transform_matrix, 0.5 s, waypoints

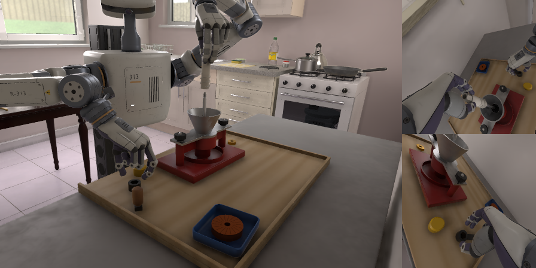R 465 -263 890, 0 0 -100, 77 64 0, 40, tips 15 19 124, 23 74 126, 6 74 125, -10 40 66, -21 39 59. L 463 -29 1147, 0 1 -100, -90 43 0, 14, tips 15 -33 124, 24 -61 125, 6 -62 125, -10 -43 56, -22 -42 51. Base. Camera 1004 -589 1210, -66 67 -34, 70 71 3
right matrix: -0.636 0.772 0.002 0.465 0.772 0.636 -0.001 -0.263 -0.002 0.000 -1.000 0.890; gripper: 0.040; thumb: 0.015 0.019 0.124; index: 0.023 0.074 0.126; middle: 0.006 0.074 0.125; ring: -0.010 0.040 0.066; little: -0.021 0.039 0.059
left matrix: -0.427 -0.904 0.002 0.463 -0.904 0.427 0.012 -0.029 -0.012 0.003 -1.000 1.147; gripper: 0.014; thumb: 0.015 -0.033 0.124; index: 0.024 -0.061 0.125; middle: 0.006 -0.062 0.125; ring: -0.010 -0.043 0.056; little: -0.022 -0.042 0.051
base: 0.000 0.000 0.000

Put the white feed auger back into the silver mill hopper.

right matrix: -0.636 0.772 0.002 0.465 0.772 0.636 -0.001 -0.263 -0.002 0.001 -1.000 0.890; index: 0.023 0.075 0.125
left matrix: -0.427 -0.904 0.005 0.463 -0.904 0.427 0.009 -0.029 -0.010 0.000 -1.000 1.140; gripper: 0.000; thumb: 0.016 -0.048 0.119; index: 0.023 -0.053 0.123; middle: 0.006 -0.054 0.122; little: -0.021 -0.042 0.051
